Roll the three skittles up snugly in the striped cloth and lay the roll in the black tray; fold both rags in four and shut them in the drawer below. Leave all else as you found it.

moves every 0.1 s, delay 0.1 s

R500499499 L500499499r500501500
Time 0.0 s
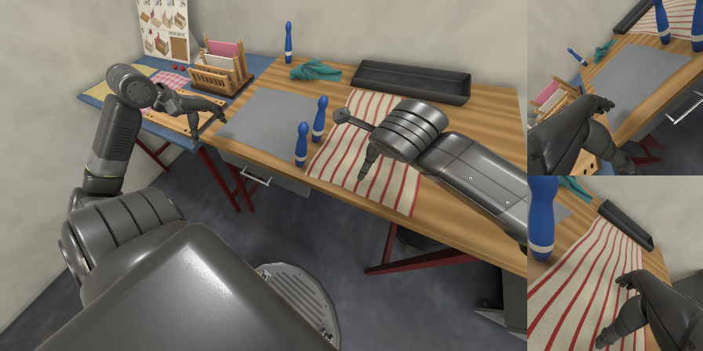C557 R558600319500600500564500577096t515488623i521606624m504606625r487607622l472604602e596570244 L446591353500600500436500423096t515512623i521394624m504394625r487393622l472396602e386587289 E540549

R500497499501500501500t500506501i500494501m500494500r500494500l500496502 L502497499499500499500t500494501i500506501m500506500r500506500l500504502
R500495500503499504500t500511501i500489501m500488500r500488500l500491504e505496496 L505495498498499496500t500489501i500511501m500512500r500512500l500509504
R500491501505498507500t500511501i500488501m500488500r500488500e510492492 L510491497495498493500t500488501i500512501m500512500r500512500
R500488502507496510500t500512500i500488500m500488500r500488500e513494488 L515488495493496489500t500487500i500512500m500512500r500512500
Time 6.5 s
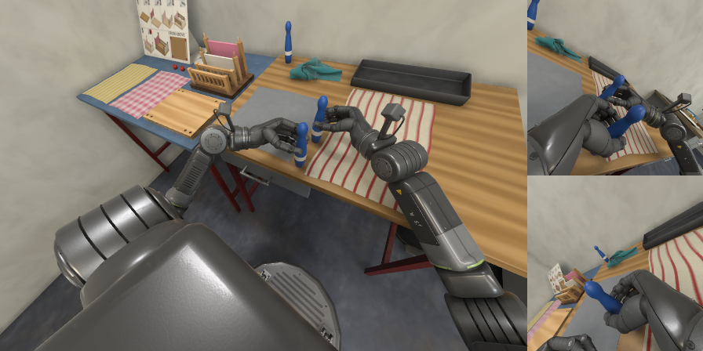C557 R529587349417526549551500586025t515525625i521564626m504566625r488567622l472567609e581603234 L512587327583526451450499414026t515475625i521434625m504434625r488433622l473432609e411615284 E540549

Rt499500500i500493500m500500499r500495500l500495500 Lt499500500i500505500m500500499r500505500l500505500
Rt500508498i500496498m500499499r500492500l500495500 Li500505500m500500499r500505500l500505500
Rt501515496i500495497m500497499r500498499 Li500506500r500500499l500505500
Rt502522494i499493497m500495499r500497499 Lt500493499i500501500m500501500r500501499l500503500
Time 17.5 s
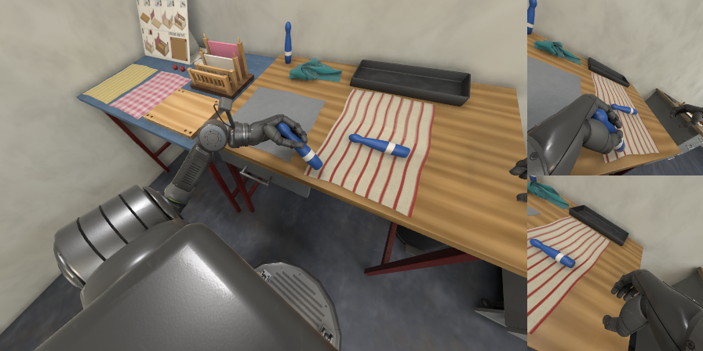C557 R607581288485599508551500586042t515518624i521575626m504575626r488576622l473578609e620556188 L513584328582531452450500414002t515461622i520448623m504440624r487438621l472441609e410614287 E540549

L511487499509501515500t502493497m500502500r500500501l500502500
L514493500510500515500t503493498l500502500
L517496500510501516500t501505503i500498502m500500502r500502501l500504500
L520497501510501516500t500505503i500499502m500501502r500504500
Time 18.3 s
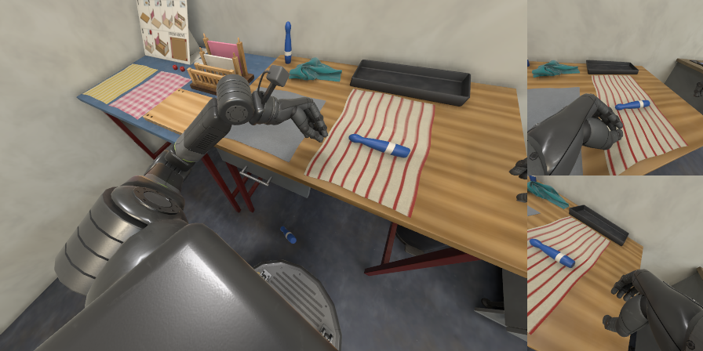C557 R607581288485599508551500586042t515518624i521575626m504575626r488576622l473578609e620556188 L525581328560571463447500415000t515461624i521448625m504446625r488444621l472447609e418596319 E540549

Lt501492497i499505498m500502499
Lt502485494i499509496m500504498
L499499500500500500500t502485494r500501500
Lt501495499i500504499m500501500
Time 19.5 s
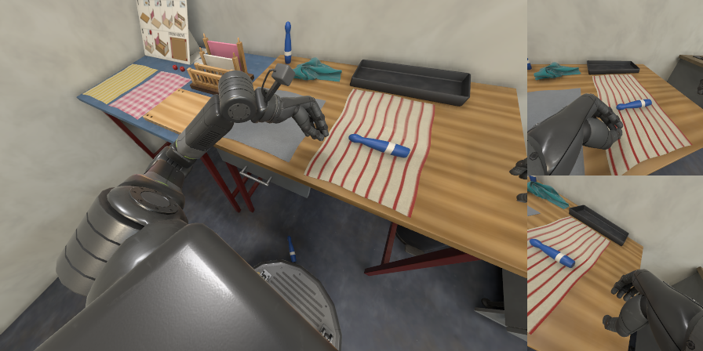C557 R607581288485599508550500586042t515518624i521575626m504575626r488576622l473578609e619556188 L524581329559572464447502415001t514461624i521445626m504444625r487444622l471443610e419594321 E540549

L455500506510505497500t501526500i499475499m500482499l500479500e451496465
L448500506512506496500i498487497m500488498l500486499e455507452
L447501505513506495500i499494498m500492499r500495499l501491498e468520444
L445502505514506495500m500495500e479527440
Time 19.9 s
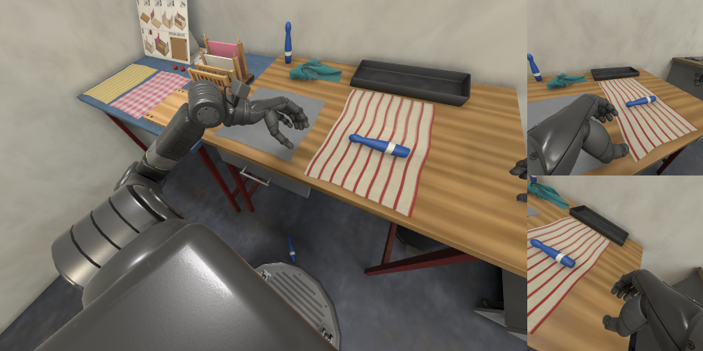C557 R607581288485599508550500586042t515518624i521575626m504575626r488576622l473578609e620556188 L507581331561574471442516420057t515489625i521417626m504419625r487417622l471418611e403593309 E540549

L446504504514506496500r500499500
L447504502514506496500
L449505500514506496500
L450506497513505496500
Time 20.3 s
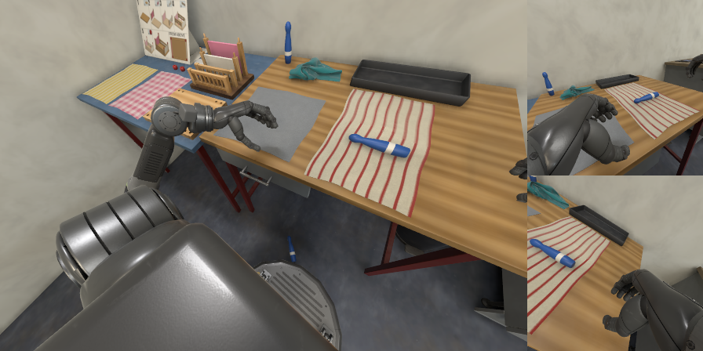C557 R607581288485599508550500586042t515518624i521575626m504575626r488576622l473578609e620556188 L487582334563575480438534429060t515491624i521416625m504416625r487415622l472414609e397603287 E540549

L450509495512504497500
L448514492512502498500
L446521490511500499500
L446528488511499500500
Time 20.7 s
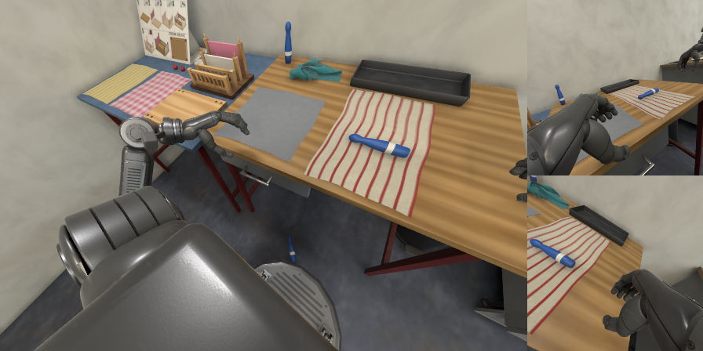C557 R607581288485599508551500586042t515518624i521575626m504575626r488576622l473578609e620556188 L467586332566575491437547438060t515491624i521416625m504416625r487415622l472414609e399610269 E540549

L447534487511499500500
L454538488511499499500
L462541489510499499500
L474543491509499501500
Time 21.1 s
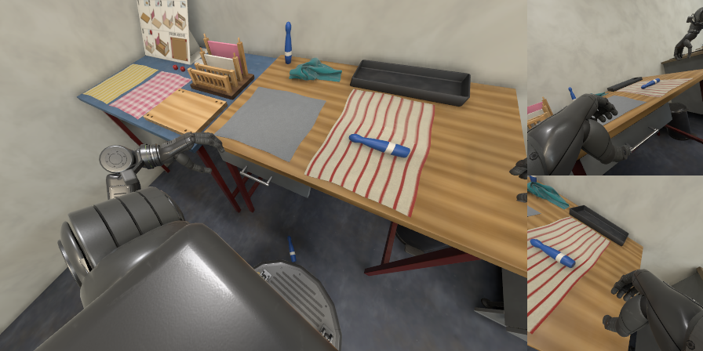C557 R607581288485599508551500586042t515518624i521575626m504575626r488576622l473578609e620556189 L448599329566575504439557445060t515491624i521416625m504416625r487415622l472414609e405615251 E540549

L485542493508500503500
L494544495505501505500
L499546496502501507500
L502550496500501509500e515505490
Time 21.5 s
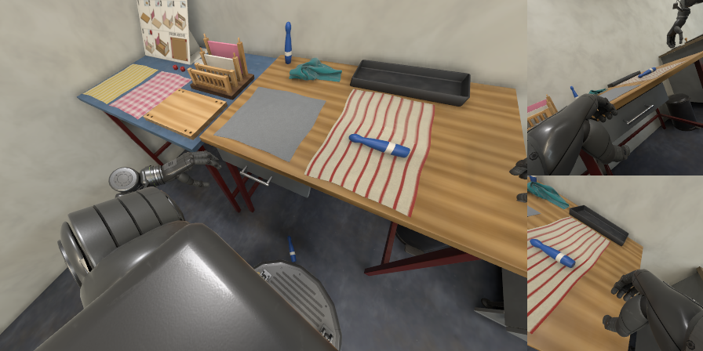C557 R607581288485599508551500586042t515518624i521575626m504575626r488576622l473578609e620556189 L442616326563577511437559450060t515491624i521416625m504416625r487415622l472414609e413618243 E540549

L504553496500501510500
L505555495500501510500
L506555495500501510500
L507556495501501509500
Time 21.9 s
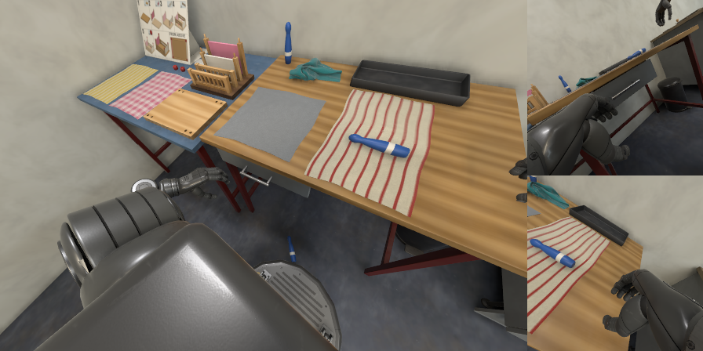C557 R607581288485599508551500586042t515518624i521575626m504575626r488576622l473578609e620556189 L443637325554584510429551451060t515491624i521416625m504416625r487415622l472414609e419620239 E540549

L507555495501501509500
L508553494500500510500
L510550494499500511500e516505495
L513549494498500512500e510502495
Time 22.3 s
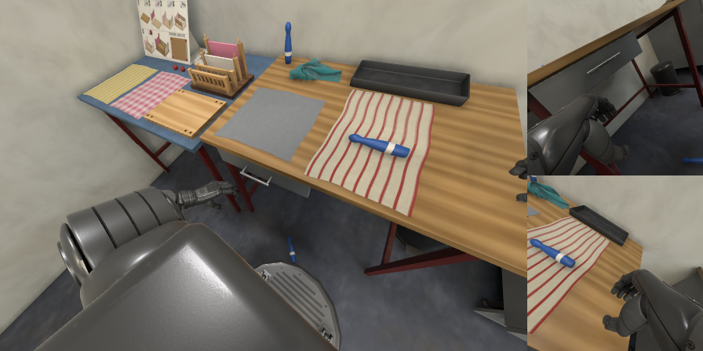C557 R607581288485599508551500586042t515518624i521575626m504575626r488576622l473578609e620556189 L446659323543590510423542452060t515491624i521416625m504416625r487415622l472414609e424621236 E540549

L516548494498500512500e496496494
L520547493498500512500e484491494
L523547493498500512500e481491497
L527546493498500512500e482494503
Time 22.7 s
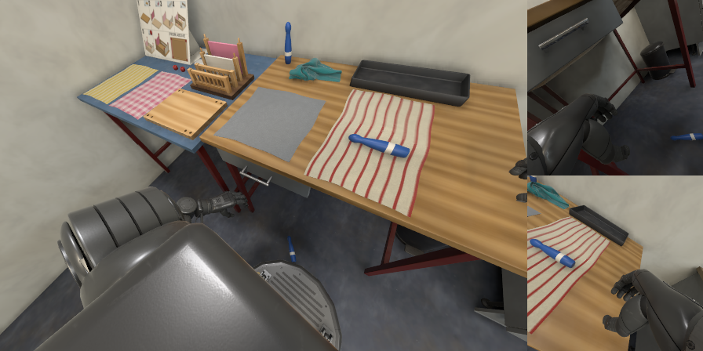C557 R607581288485599509551500586042t515518624i521575626m504575626r488576622l473578609e620556189 L452678320528596507418528451060t515491624i521416625m504416625r487415622l472414609e424620234 E540549

L529545493499500512500e485496508
L528541492499500511500e488498511
L525534493499500509500e493501513
L519525495499500507500e496502511
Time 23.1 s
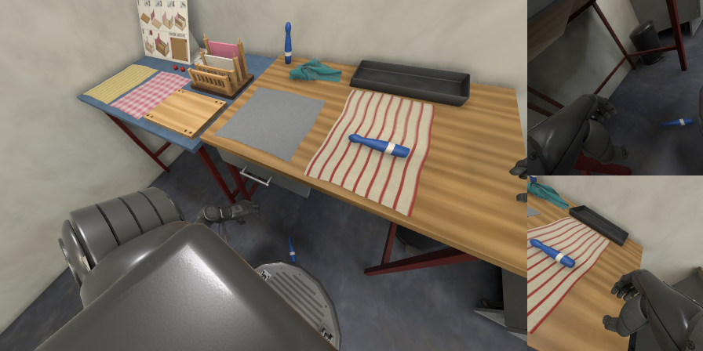C557 R607581288485599509551500586042t515518624i521575626m504575626r488576622l473578609e620556189 L462695317513599505414514451060t515491624i521416625m504416625r487415622l472414609e418619237 E540549

L513516497e499502508
L506507499500500502500e500501503
L502502500e500501501
hold
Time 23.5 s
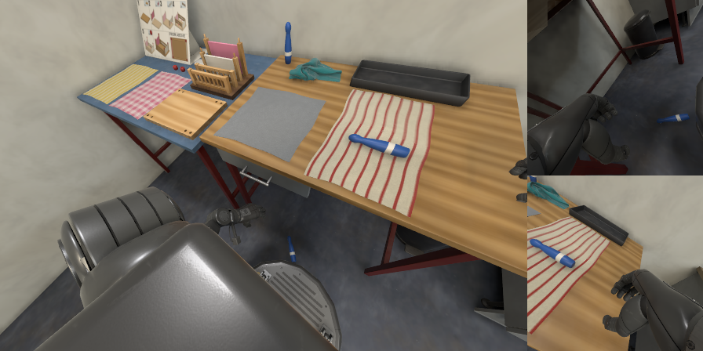C557 R607581288485599508551500586042t515518624i521575626m504575626r488576622l473578609e620556189 L466701316508600504414509451060t515491624i521416625m504416625r487415622l472414609e417619240 E540549

hold
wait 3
L499500501
hold
hold
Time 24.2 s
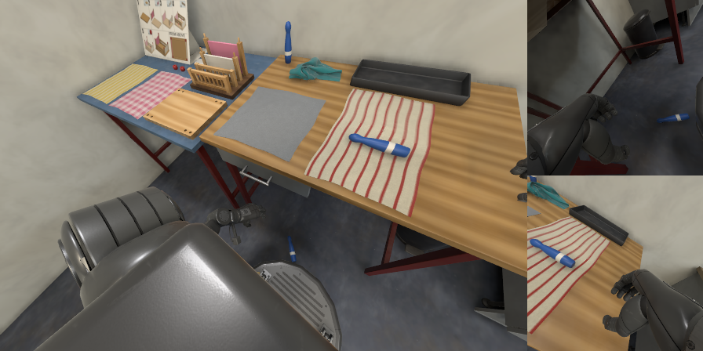C557 R607581288485599509551500586042t515518624i521575626m504575626r488576622l473578609e620556189 L466701316508600504413509451060t515491624i521416625m504416625r487415622l472414609e417619240 E540549

hold
hold
R501499502 B498500500
R503499505 B495500500
R505499507 B491500500
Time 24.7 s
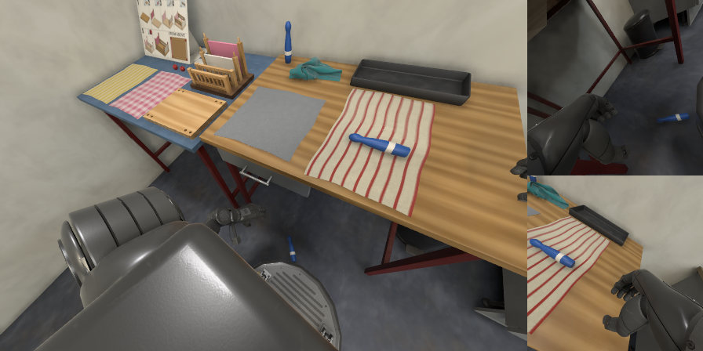C557 R607581288485599508551500586042t515518624i521575626m504575626r488576622l473578609e620556189 L466701316508600504413509451060t515491624i521416625m504416625r487415622l472414609e417619241 E540549

R507499508 B488500500
R508499509 B487500500
R508499510 B487500500
R508499510 B489500500
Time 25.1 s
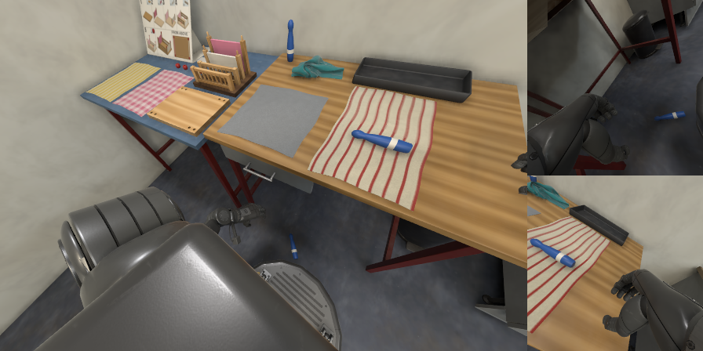C557 R610581292485599508550500586042t515518624i521575626m504575626r488576622l473578609e620556192 L466701316508600504413509451060t515491624i521416625m504416625r487415622l472414609e417619241 E540549

R507500508 B491500500
R505499506 B494500500
hold
R499499503 B500500499
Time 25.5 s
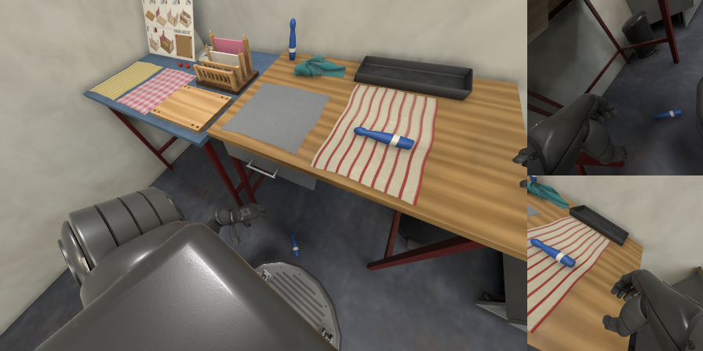C557 R613580294485599508550500586042t515518624i521575626m504575626r488576622l473578609e620556194 L466701316508600504413509451060t515491624i521416625m504416625r487415622l472414609e417619241 E540549

R498500504500499500500 B500500497
R496500506 B500500494
R495499507500498500500 B500500492
R493499509500498500500 B500500490
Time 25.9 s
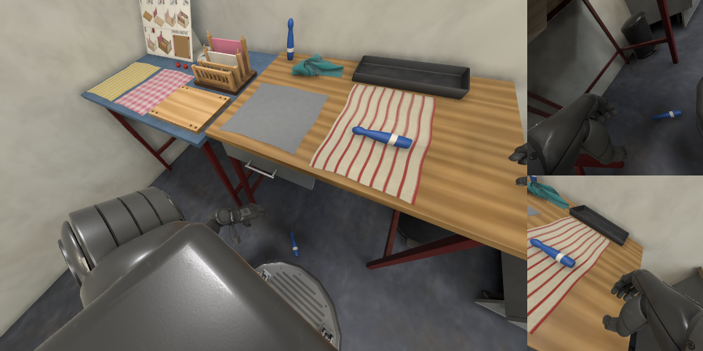C557 R612581296485599508550500587042t515518624i521575626m504575626r488576622l473578609e620556196 L466701316508600504413509451060t515491624i521416625m504416625r487415622l472414609e417619240 E540549

R492499512500497500500 B500500488
R490499514500497500500 B500500486
R490499515500497500500 B500500484
R488499516500496500500 B500499482
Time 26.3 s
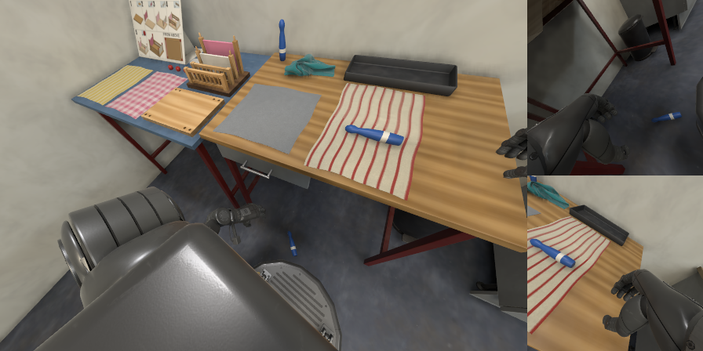C557 R609581300485599507546500589042t515518624i521575626m504575626r488576622l473578609e619556201 L466701316508600504413509451060t515491624i521416625m504416625r487415622l472414609e417619240 E540549

R487499517500496500500 B500499480
R486499518501496500500 B500500480
R484499519501495500500 B500500479
R482499521500495500500 B500500477
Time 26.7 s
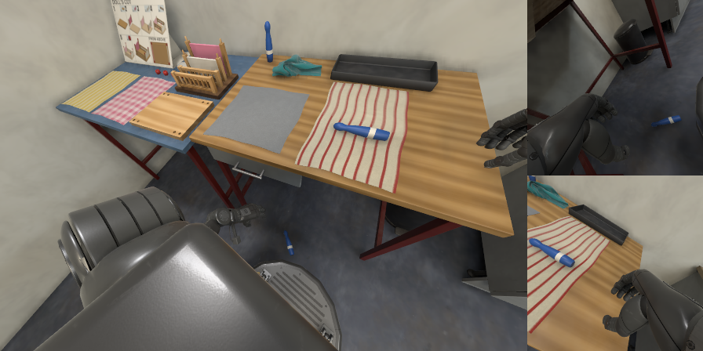C557 R604581307484599507541500591042t515518624i521575626m504575626r488576622l473578609e618556208 L466701316508600504413509451060t515491624i521416625m504416625r487415622l472414609e416619240 E540549

R481499521500495500500 B500500476
R482500520500495500500 B500500475
R481499520500495500500 B500499476
R481499520500495500500 B500499475
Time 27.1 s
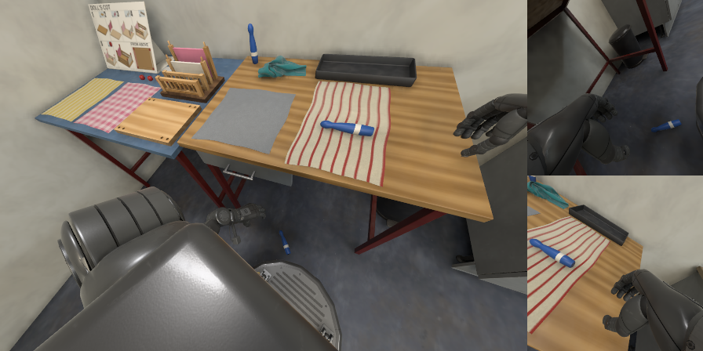C557 R597581315484599506535500594042t515518624i521575626m504575626r488576622l473578609e616556216 L466701316508600504413509451060t515491624i521416625m504416625r487415622l472414609e417619240 E540549

R480499520500494500500 B500500476
R480499519501494500500 B500500475
R479499519501495500500 B500500476
R480499518500495500500 B500499477
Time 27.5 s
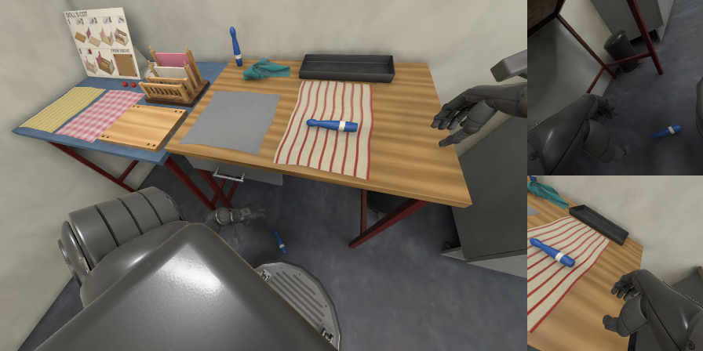C557 R589581323483599504528500596042t515518624i521575626m504575626r488576622l473578609e613556225 L466701316508600504413509451060t515491624i521416625m504416625r487415622l472414609e417619240 E540549

R481499517500495500500 B500499478
R482499515500496500500 B500500479
R482499513501496500500 B500500480
R483499513500496499500 B500500482
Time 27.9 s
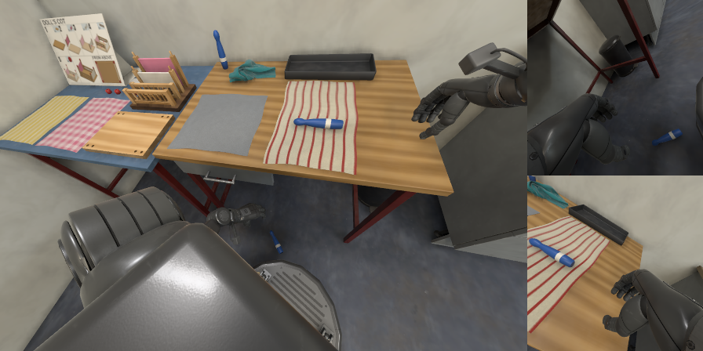C557 R582581329483599503522501598042t515518624i521575626m504575626r488576622l473578609e609555232 L466701316508600504413509451060t515491624i521416625m504416625r487415622l472414609e417619240 E540549

R484499511500496500500 B500500483
R487499510500497500500 B500500485
R488499508501497500500 B500500487
R490498507 B500500489
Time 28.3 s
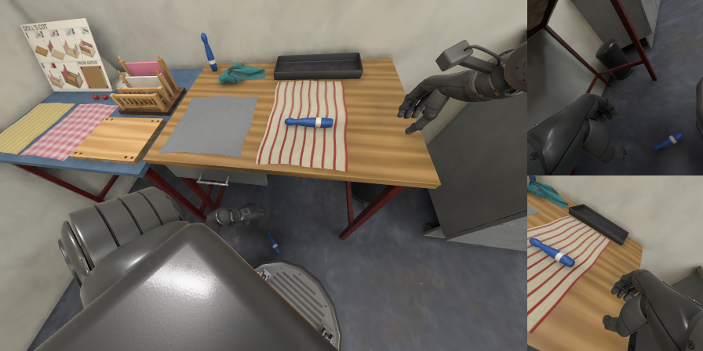C557 R576581334483599502517501599042t515518624i521575626m504575626r488576622l473578609e605555237 L466701316508600504413509451060t515491624i521416625m504416625r487415622l472414609e417619240 E540549

R491499505500498500500 B500500490
R493499504 B500499493
R496499502500499500500 B500499495
hold
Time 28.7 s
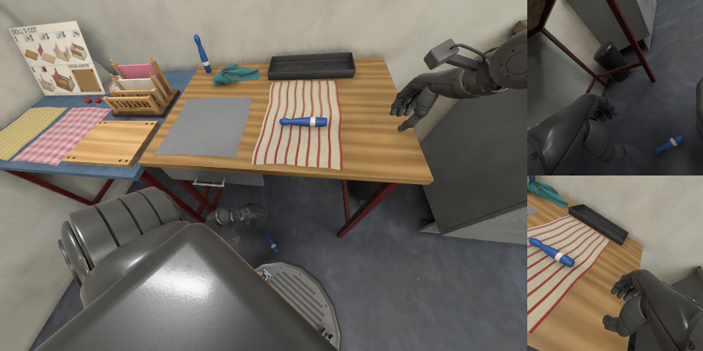C557 R573581336483599502515501599042t515518624i521575626m504575626r488576622l473578609e604554239 L466701316508600504413509451060t515491624i521416625m504416625r487415622l472414609e417619240 E540549

hold
hold
hold
R500498499 L500501499e496500502
L500503499e492501505
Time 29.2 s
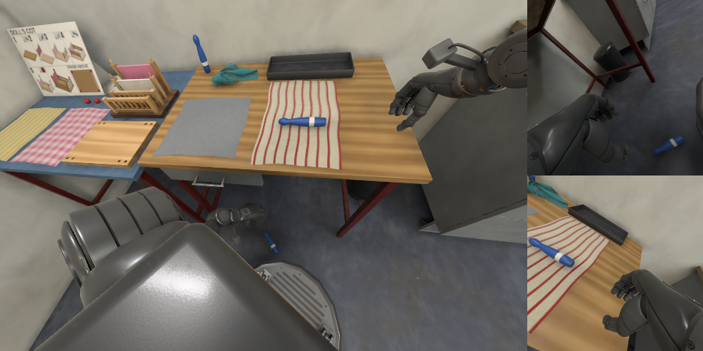C557 R573581336484599502515500599042t515518624i521575626m504575626r488576622l473578609e603554240 L466701316508600504413509451060t515491624i521416625m504416625r487415622l472414609e417619240 E540549

Re502504502 L499507499e489502506
R500498499e503505503 L499509499e489504507
Re504507504 L499511499e489507507
Re505509505 L500514499e490509507
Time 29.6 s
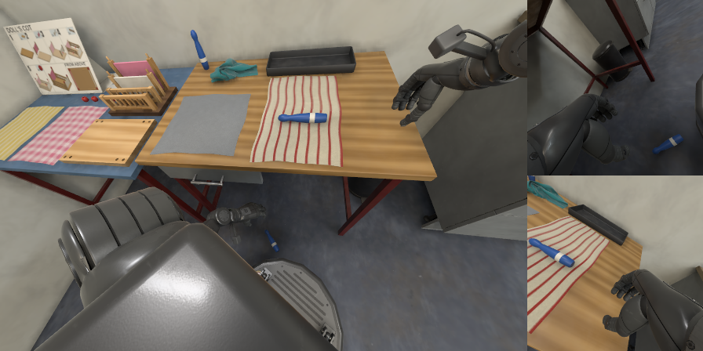C557 R571577335483599502514500599042t515518624i521575626m504575626r488576622l473578609e603552239 L464701314508600504414509450060t515491624i521416625m504416625r487415622l472414609e412617241 E540549

R500497499e506511506 L500516499500500500500e490511508
Re506511507 L500518499e491513508
Re507513508 L500519499e491514509
Re507513509 L500521499500500501500e491515509
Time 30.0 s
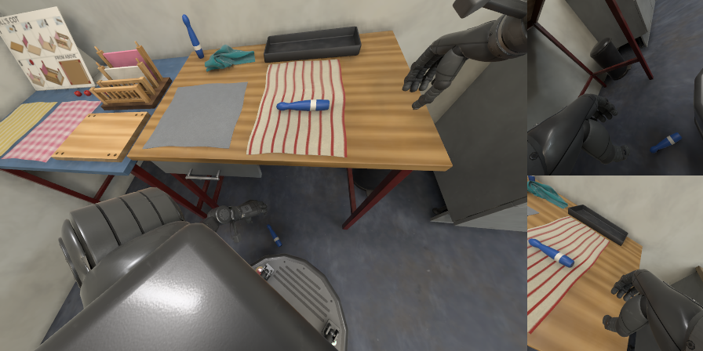C559 R567568331483599502514500599042t515518624i521575626m504575626r488576622l473578609e601547238 L460699309508600504414509450060t515491624i521416625m504416625r487415622l472414609e405612239 E540549

Re507514510 L500522499e491516510
R500497498e506515511 L500523499500500500500e492517511
Re506515511 L500524499e492516512
Re505514511 L500524500e492516512
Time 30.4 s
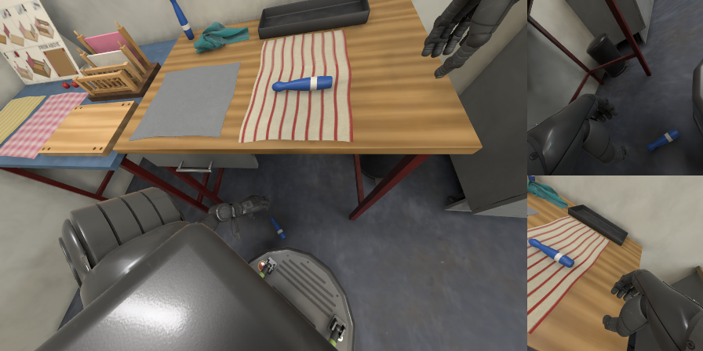C561 R561555326483599502513500599042t515518624i521575626m504575626r488576622l473578609e599540236 L454695302507600504414508449060t515491624i521416625m504416625r487415622l472414609e397605235 E540549

Re505514512 L499524500e492516513
Re504515512 L500523500e492516513
Re504514512 L500522499e492515513
Re503515513 L500521499e492514513
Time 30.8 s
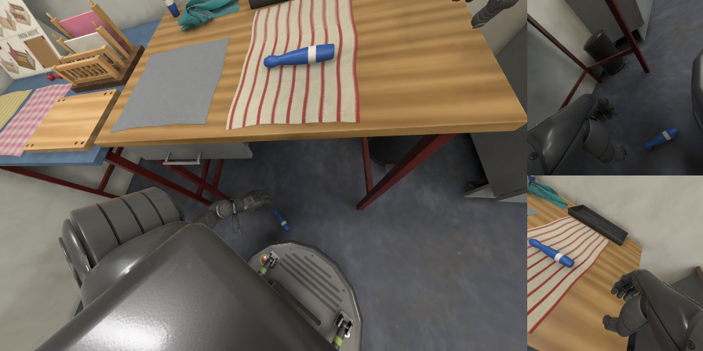C563 R555541320483599502511500599042t515518624i521575626m504575626r488576622l473578609e596532235 L448691295507600504415508448060t515491624i521416625m504416625r487415622l472414609e389597232 E540549

R500499499e502515513 L500519499e492513513
Re502514513 L501517500e492512514
Re501513512 L501515501e492511514
R500500499e501511510 L501513501e493509515
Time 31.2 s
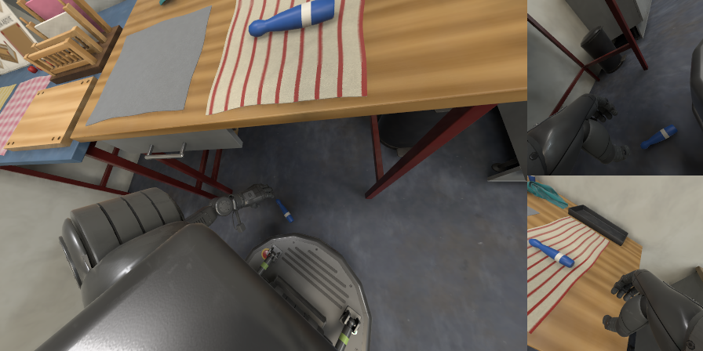C564 R548526314483599501509500600042t515518624i521575626m504575626r488576622l473578609e592522235 L442684287507600504416508446060t515491624i521416625m504416625r487415622l472414609e381587227 E540549

Re500508508 L501510501e493505515
R500500498 L500508500e494503514
L501505500e494501513
R501501499 L501503500501500500500e495500512
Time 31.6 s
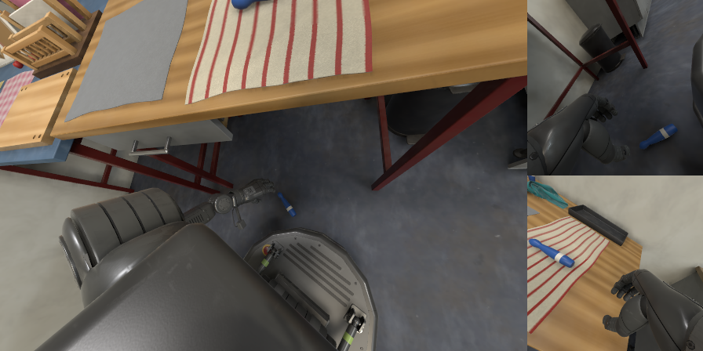C565 R544517310484599501508500600042t515518624i521575626m504575626r488576622l473578609e589516235 L439679282507600504417508445060t515491624i521416625m504416625r487415622l472414609e375581227 E540549

L501501500e496499509
L500499500e498499505
Le500500502
Le500500501
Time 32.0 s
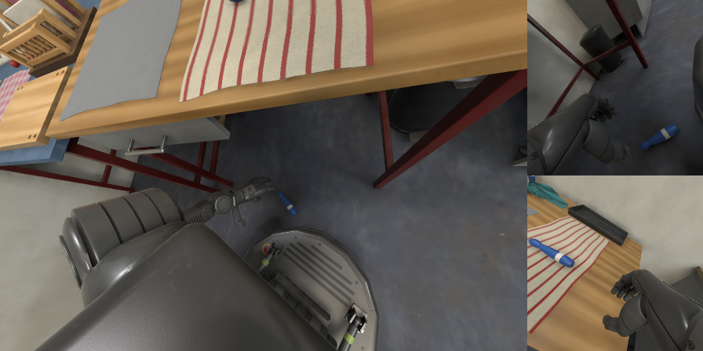C565 R544515310483599501508500600042t515518624i521575626m504575626r488576622l473578609e589515235 L439678282507600505417509445060t515491624i521416625m504416625r487415622l472414609e373578229 E540549

Le501502502
Le501502501
Le501501500
Lt500498500i500502500m500502500r500502500l501502500
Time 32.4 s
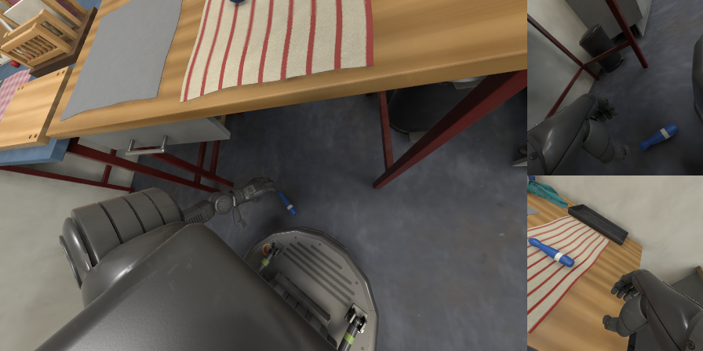C565 R544516310483599501508500600042t515518624i521575626m504575626r488576622l473578609e589516235 L439678282507600505417509445060t515491624i521416625m504416625r487415622l472414609e373578229 E540549

L503505497499500500500t500495500m500501500
L507514495t500498500m500501500r500501500l500501500
L513525492497500501500m500501500r500501500
L517533490497500502500
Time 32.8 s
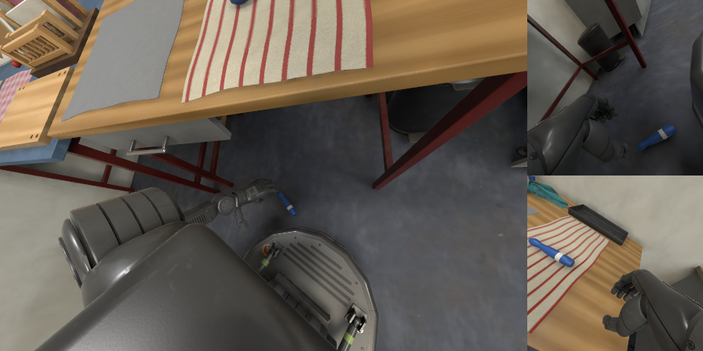C565 R544516310483599501508500600042t515518624i521575626m504575626r488576622l473578609e589516235 L441682281507600504417508445056t515488624i521418625m504417625r487417622l473415609e374581230 E540549

L520541489496500502500
L520546489495500502500
L517549492495500503500
L513548493495500503500e526530518
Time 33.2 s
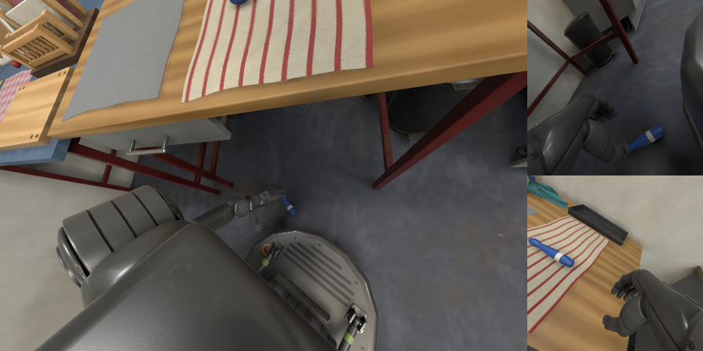C565 R544516310483599501508500600042t515518624i521575626m504575626r488576622l473578609e589516235 L448698277504600497417502444056t515489624i521418625m504418625r487417622l472415609e384593230 E540549

L508541496496500502500e518522526
L504533497
L501526500
L499525500499500501500
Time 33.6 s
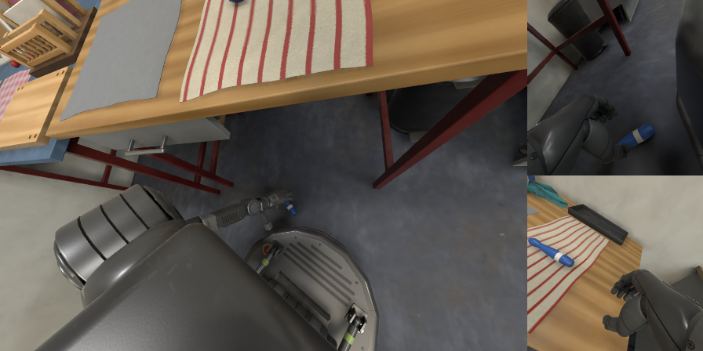C565 R544516310483599501508500600042t515518624i521575626m504575626r488576622l473578609e589516235 L451713274502600493417498444056t515489624i521418625m504418625r487417622l472415609e391601239 E540549

L497529500
L498533499
L498529499500500500500
L500521499
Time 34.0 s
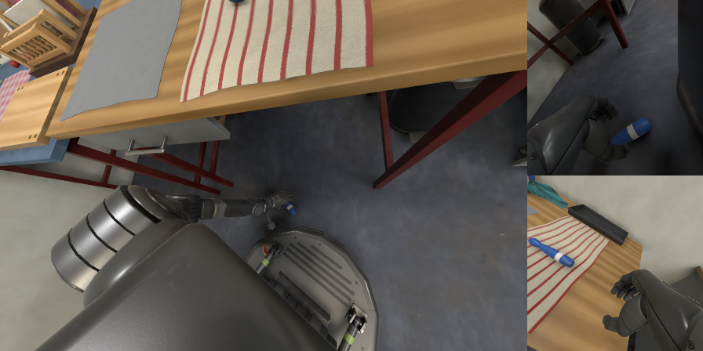C565 R544516310483599501508500600042t515518624i521575626m504575626r488576622l473578609e589516235 L450725275502600492417497444056t515489624i521418625m504418625r487417622l472415609e397604260 E540549

L500511498
hold
hold
hold
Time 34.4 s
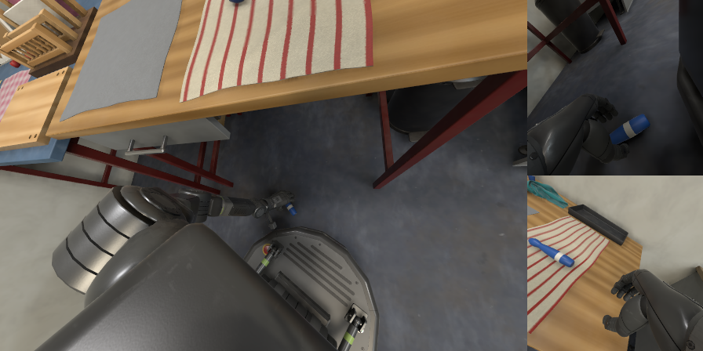C565 R544516310483599501508500600042t515518624i521575626m504575626r488576622l473578609e589516235 L450729275502600492417497444056t515489624i521418625m504418625r487417622l472415609e403608263 E540549

hold
hold
L501498499
L502497499
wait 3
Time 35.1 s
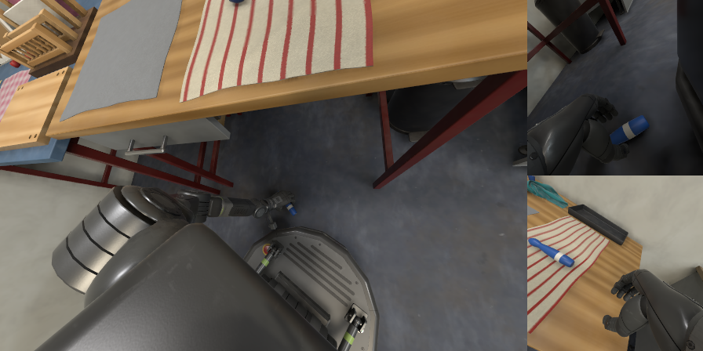C565 R544516310483599501508500600042t515518624i521575626m504575626r488576622l473578609e589516235 L451729274502600492417497444056t515489624i521418625m504418625r487417622l472415609e403607263 E540549

L499502500
L499505500
L500510500
L500513500
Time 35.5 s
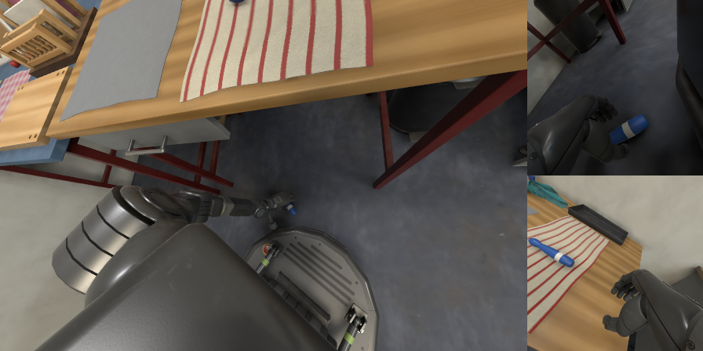C565 R544516310483599501508500600042t515518624i521575626m504575626r488576622l473578609e589516235 L450730275502600492417497444056t515489624i521418625m504418625r487417622l472415609e404608263 E540549

L500515501
L500515500
L499515500
L500513500
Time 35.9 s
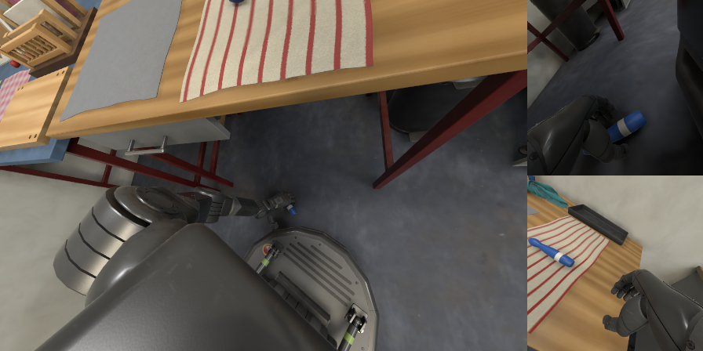C565 R544516310483599501508500600042t515518624i521575626m504575626r488576622l473578609e589516235 L450737275502600492417497444056t515489624i521418625m504418625r487417622l472415609e412612264 E540549

L500509501
L500505500
L500502500
hold
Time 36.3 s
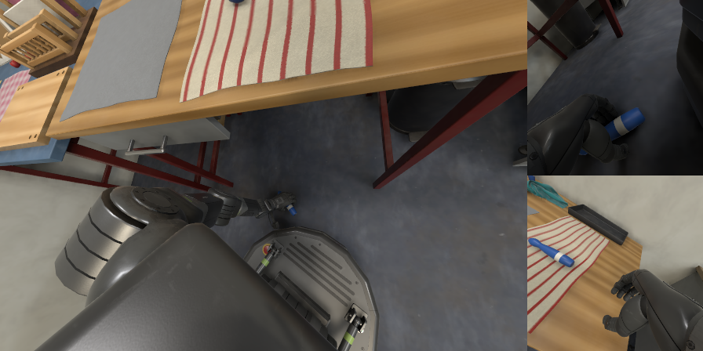C565 R544516310483599501508500600042t515518624i521575626m504575626r488576622l473578609e589516235 L450740275502600492417497444056t515489624i521418625m504418625r487417622l472415609e421615262 E540549

hold
L499500499500500501500
Lm500498501
hold
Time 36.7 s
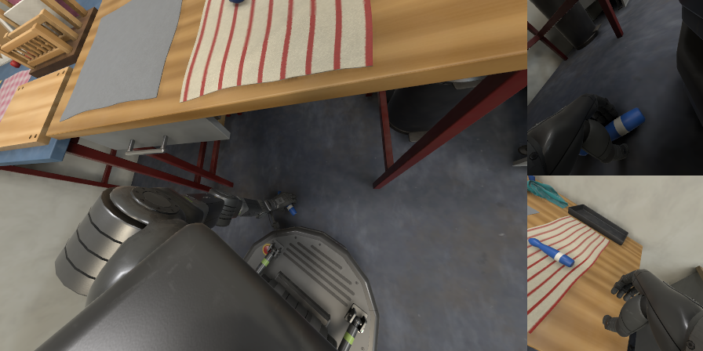C565 R544516310483599501508500600042t515518624i521575626m504575626r488576622l473578609e589516235 L450740275502600493417497444055t515489624i521418625m504419625r487417622l472415609e421615262 E540549

hold
Lt500495500i500505500m500504501r500505500l500505500
hold
Lt500495500i500505500m500505500r500505500l500504500
Lt500496500i500505500m500505500r500505500l500504500
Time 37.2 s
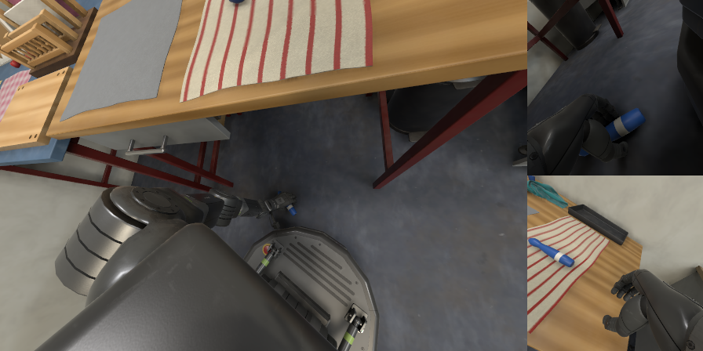C565 R544516310483599501508500600042t515518624i521575626m504575626r488576622l473578609e589516235 L451740275502600493417498444049t515485624i521422625m504420625r487422622l472420609e421615262 E540549

Lt499496500r500505500l500505500
Lt499496500i500505500m500505500r500505500
Lt500496500i500504500r500505500l500505500
Lt500496500i500504500m500505500r500505500l500505500
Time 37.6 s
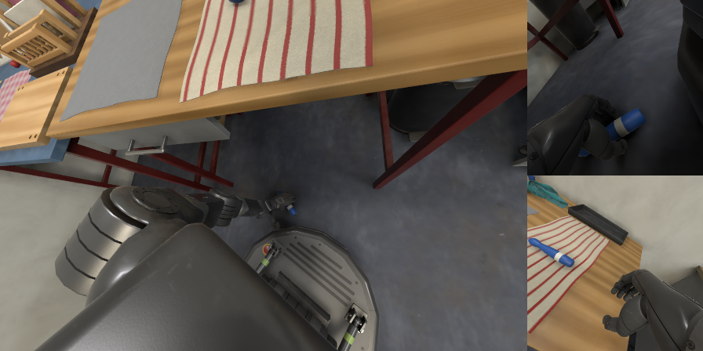C565 R544516310483599501508500600042t515518624i521575626m504575626r488576622l473578609e589516235 L451740275502600493417498444041t515480624i521428625m504421625r487428622l472425609e421615262 E540549

Lt500496500i500504500r500505500l500505500
Lt500496500i500504500m500505500r500505500l500505500
Lt500496500i500504500m500505500r500505500l500505500
Lt500496500i500504500m500505500r500505500l500505500
